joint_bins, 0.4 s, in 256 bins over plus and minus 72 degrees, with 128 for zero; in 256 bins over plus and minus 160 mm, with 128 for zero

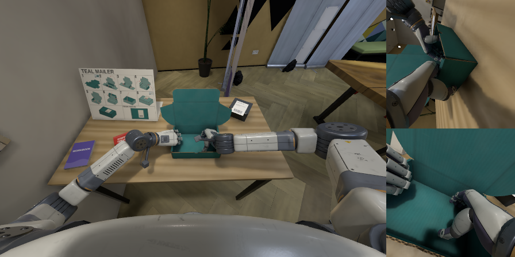R joints 67 38 -104 113 17 -60 106, 495 -56 798, 4 26 -96, 100 -1 4, 80, tips 18 -2 124, 21 93 126, 4 94 124, -11 94 121, -28 96 106. L joints 16 39 -37 111 55 -47 -63, 500 106 810, 57 -7 -82, -1 100 -9, 5, tips 17 -40 123, 21 -59 123, 5 -60 123, -13 -61 121, -28 -63 109. Torso joints 696. Base. Head 0 52. Camera 120 2 1401, 62 0 -78, 0 -100 0

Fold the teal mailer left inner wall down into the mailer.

128 128 128 128 128 128 128 209 128 128 128 128 128 128 128 128 128 128 128 128 128 128 128 117 126 129 131 106 144 126 1 127 129 129 128 127 128 128 128 128 128 128 129 128 128 128 128 128 128 128 128 128
